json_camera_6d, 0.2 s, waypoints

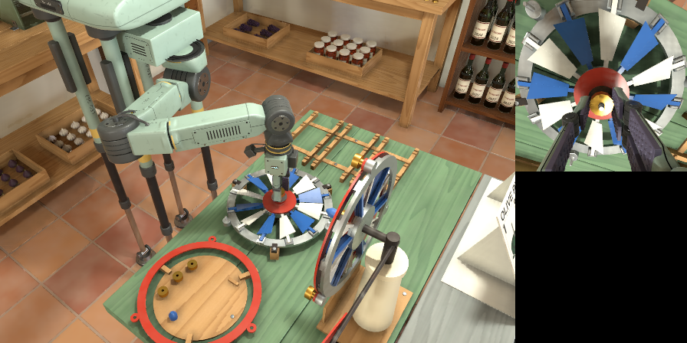R 57 49 1131, 5 72 69, 24 -68 69, 30. Base. Camera 907, -5 -72 -69
{"arm": {"position": [0.057, 0.049, 1.131], "rotation": [-0.969, -0.133, 0.206, 0.241, -0.678, 0.695], "gripper": 0.030}, "base": [0.000, 0.000, 0.000]}

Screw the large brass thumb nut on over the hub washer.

{"arm": {"position": [0.057, 0.049, 1.132], "rotation": [-0.969, -0.133, 0.206, 0.241, -0.677, 0.695], "gripper": 0.020}, "base": [0.000, 0.000, 0.000]}
